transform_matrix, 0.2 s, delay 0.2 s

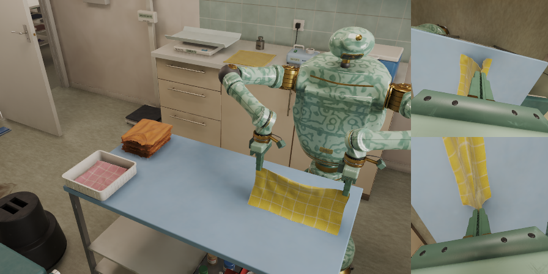R 513 -188 154, 8 1 -100, 100 0 8, 2. L 510 142 154, 8 0 -100, 100 1 8, 2. Base. Camera 1611 196 1001, -74 -42 -52, -49 87 -2
right matrix: 0.002 0.997 0.083 0.513 1.000 -0.003 0.011 -0.188 0.011 0.083 -0.996 0.154; gripper: 0.002
left matrix: -0.009 0.997 0.083 0.510 1.000 0.009 -0.005 0.142 -0.006 0.083 -0.997 0.154; gripper: 0.002
base: 0.000 0.000 0.000

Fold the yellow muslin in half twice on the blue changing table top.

right matrix: -0.001 0.991 0.137 0.538 1.000 0.000 0.008 -0.189 0.008 0.137 -0.991 0.186; gripper: 0.001
left matrix: -0.008 0.991 0.130 0.535 1.000 0.008 0.001 0.141 0.000 0.130 -0.991 0.187
